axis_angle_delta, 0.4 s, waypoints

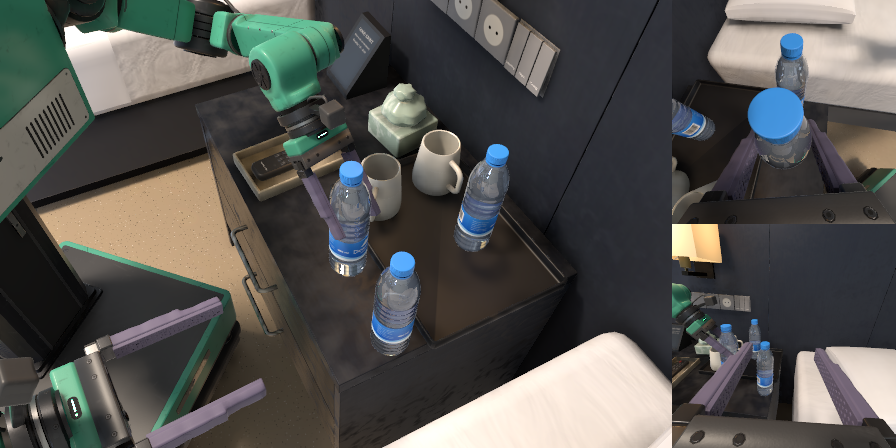R 473 -157 329, 64 76 -10, 76 -65 -3, 80. L 502 137 180, 57 -34 -75, -51 -86 1, 55. Camera 633 -335 789, -20 59 -79, 95 32 0

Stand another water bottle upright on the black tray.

right position: 0.0 0.0 0.0; rotation: 0.03 -1.00 0.04 0.1
left position: 2.5 1.1 0.3; rotation: 0.07 -0.23 0.97 2.1; gripper: 4.5
